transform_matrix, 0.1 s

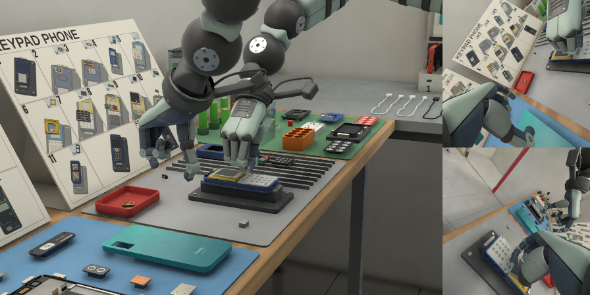R 441 62 45, 0 1 -100, -1 100 1, 0, tips 14 34 90, 16 42 90, 5 37 56, -8 34 50. L 476 237 97, 1 2 -100, -94 34 0, 40, tips 12 -3 98, 13 -76 98, 5 -37 62, -8 -34 55. Base. Camera 62 909 354, 43 -86 -28, -90 -44 -2
right matrix: -1.000 -0.006 0.001 0.441 -0.006 1.000 0.009 0.062 -0.001 0.009 -1.000 0.045; gripper: 0.000; thumb: 0.014 0.034 0.090; index: 0.016 0.042 0.090; middle: 0.005 0.037 0.056; ring: -0.008 0.034 0.050
left matrix: -0.342 -0.940 0.005 0.476 -0.939 0.342 0.023 0.237 -0.023 0.003 -1.000 0.097; gripper: 0.040; thumb: 0.012 -0.003 0.098; index: 0.013 -0.076 0.098; middle: 0.005 -0.037 0.062; ring: -0.008 -0.034 0.055
base: 0.000 0.000 0.000

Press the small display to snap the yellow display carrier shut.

right matrix: -1.000 -0.006 0.001 0.463 -0.006 1.000 0.009 0.062 -0.002 0.009 -1.000 0.045; thumb: 0.017 0.049 0.080; index: 0.019 0.030 0.082; middle: 0.005 0.037 0.055; ring: -0.008 0.034 0.049
left matrix: -0.342 -0.940 0.005 0.476 -0.939 0.342 0.023 0.237 -0.024 0.003 -1.000 0.097; thumb: 0.013 -0.003 0.098; index: 0.012 -0.076 0.099
